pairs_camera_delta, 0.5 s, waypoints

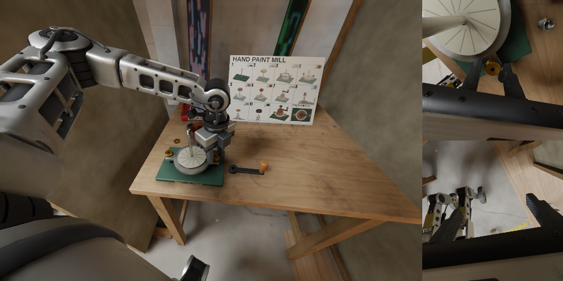R 441 213 145, 0 74 67, 91 28 -31, 110. L 14 52 460, 1 74 68, 75 -45 48, 35. Base. Head 25 42. Camera 410, 0 -74 -67

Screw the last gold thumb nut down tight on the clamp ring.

R: position x=+0 y=+0 z=+0 | L: position x=+0 y=+0 z=-1 rotation rx=+0.0 ry=-17.5 rz=-16.0 grip=-24 | base forward=+0 left=+0 turn_left=+0.0 | head pan=-0.1 tilt=+0.0
